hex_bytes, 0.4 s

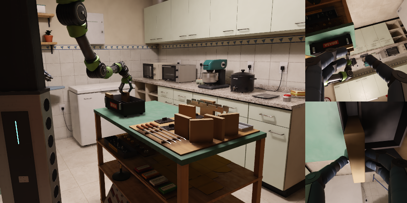R -230 316 1914, -15 97 19, -84 -3 -54, 32, tips 0 -25 146, 12 24 147, -12 25 146. L -730 150 1656, 59 60 55, -43 -34 84, 33, tips 0 26 146, 12 -25 147, -12 -25 147. Base. Camera 440, 0 20 98, 100 2 0

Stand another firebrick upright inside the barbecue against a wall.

7D7805787800800800BCB8007F38008008008008007F2800800800800800800800BCB800800800800800800800800800800800800
